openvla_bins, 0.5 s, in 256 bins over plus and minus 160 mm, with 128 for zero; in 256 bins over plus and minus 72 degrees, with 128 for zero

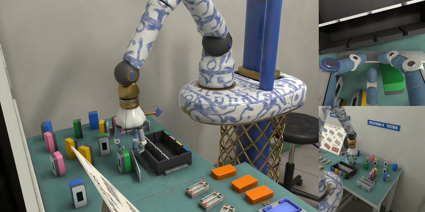R -83 137 986, 4 92 38, -26 38 -89, 22, tips 0 -19 147, 17 10 147, -17 9 146. Base. Camera 553, -4 -92 -38

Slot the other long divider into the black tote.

128 137 132 128 128 128 8 128 135 128 122 124 128 133 125 128 128 128 128
